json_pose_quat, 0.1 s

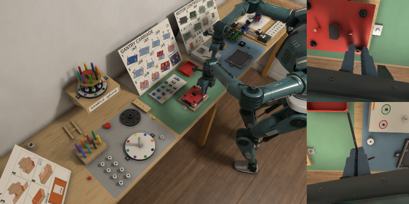R 483 -18 978, 0 0 -100, -18 -98 0, 3. L 482 215 911, 1 1 -100, -50 -87 -1, 14. Base. Camera 457 1159 1946, 21 -59 -78, -94 -33 0
{"right": {"position": [0.483, -0.018, 0.978], "rotation": [0.002, -0.996, 0.089, 0.001], "gripper": 0.003}, "left": {"position": [0.482, 0.215, 0.911], "rotation": [0.006, -0.967, 0.256, -0.002], "gripper": 0.014}, "base": [0.000, 0.000, 0.000]}

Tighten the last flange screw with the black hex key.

{"right": {"position": [0.483, -0.018, 0.977], "gripper": 0.000}, "left": {"rotation": [0.005, -1.000, 0.019, -0.007], "gripper": 0.022}}
